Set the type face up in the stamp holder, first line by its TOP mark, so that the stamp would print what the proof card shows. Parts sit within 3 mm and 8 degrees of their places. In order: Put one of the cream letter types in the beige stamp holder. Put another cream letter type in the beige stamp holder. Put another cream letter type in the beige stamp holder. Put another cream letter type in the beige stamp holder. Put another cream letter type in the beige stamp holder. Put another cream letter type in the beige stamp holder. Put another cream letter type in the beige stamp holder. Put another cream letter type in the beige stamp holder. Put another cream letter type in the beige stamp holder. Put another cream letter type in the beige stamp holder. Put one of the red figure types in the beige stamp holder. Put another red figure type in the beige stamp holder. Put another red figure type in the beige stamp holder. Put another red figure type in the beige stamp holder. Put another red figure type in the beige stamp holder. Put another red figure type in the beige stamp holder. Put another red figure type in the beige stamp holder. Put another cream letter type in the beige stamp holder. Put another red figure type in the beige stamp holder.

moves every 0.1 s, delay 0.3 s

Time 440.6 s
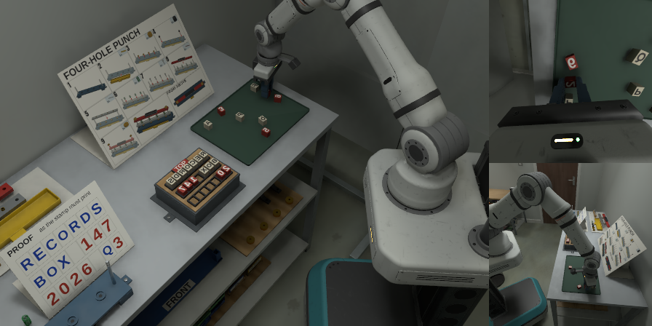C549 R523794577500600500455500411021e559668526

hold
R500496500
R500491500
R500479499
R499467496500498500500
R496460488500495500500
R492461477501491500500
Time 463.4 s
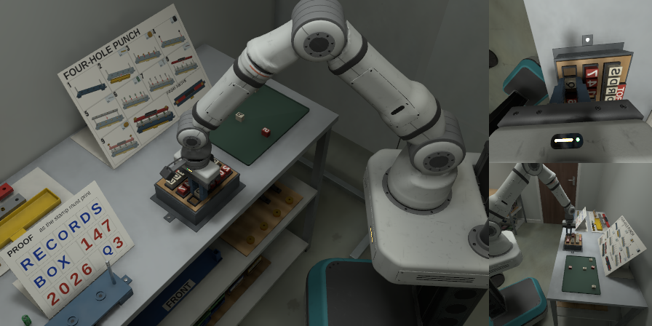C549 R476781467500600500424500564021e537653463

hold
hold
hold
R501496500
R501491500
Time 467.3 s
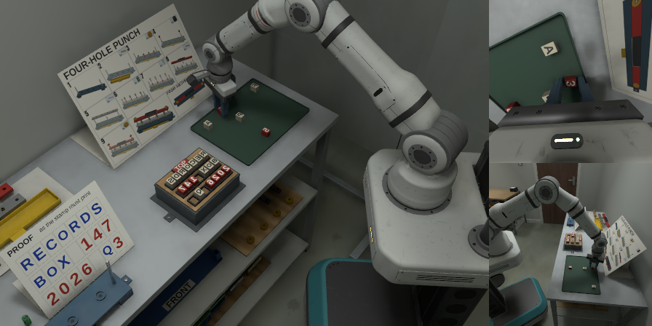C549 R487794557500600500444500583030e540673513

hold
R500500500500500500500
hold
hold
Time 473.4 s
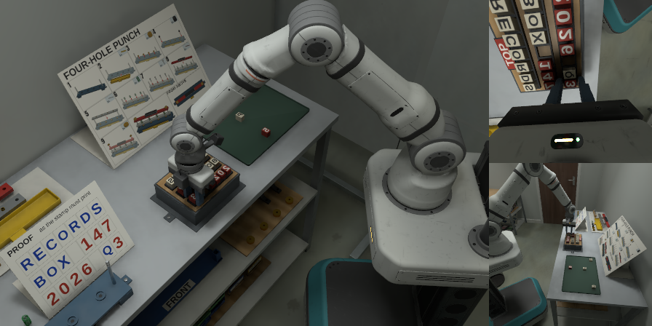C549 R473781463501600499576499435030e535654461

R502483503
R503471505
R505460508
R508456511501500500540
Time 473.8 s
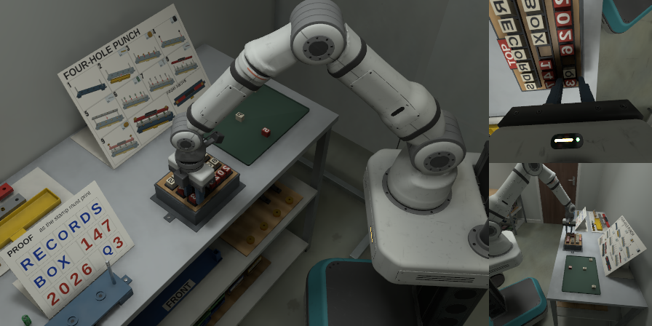C549 R473778463501600499576499435030e536653461

R509455513501500500540
R509454512500500500540
R508458510500500500540
R506465508501500500540
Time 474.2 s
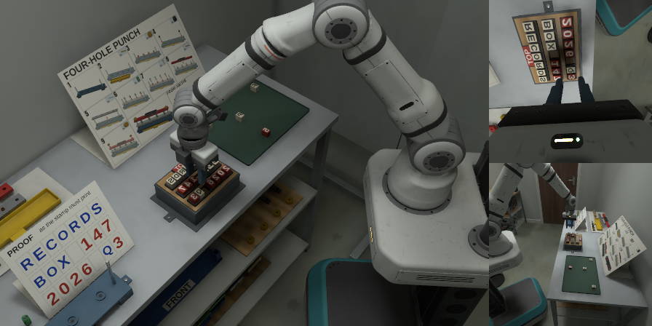C549 R476761467500600500576500435031e545645462

R503478505501500500540
R501489502500500500540
R500496501500500500538
hold
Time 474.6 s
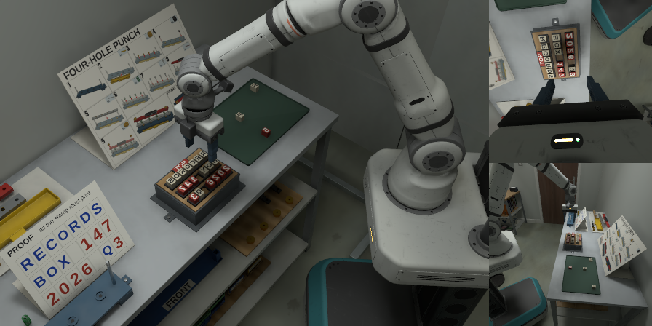C549 R479744471500600500576500435067e556638463

hold
hold
hold
hold
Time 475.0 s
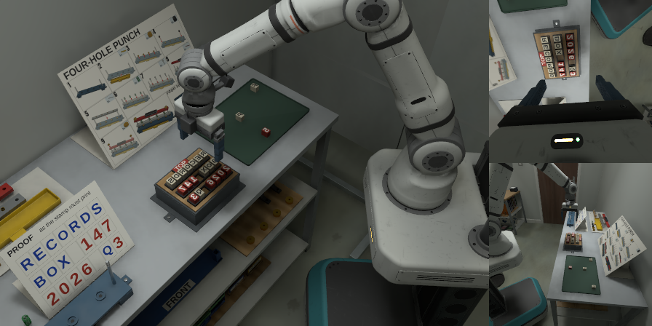C549 R479743471500600500576500435103e558637463

hold
hold
hold
hold
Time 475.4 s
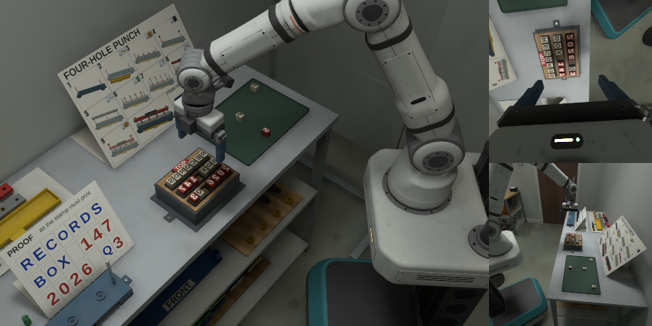C549 R479743471500600500576500435110e558637463

hold
hold
hold
hold
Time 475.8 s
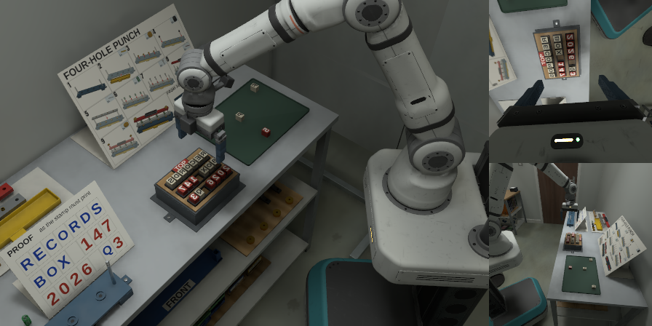C549 R479743471500600500576500435110e558637463

done
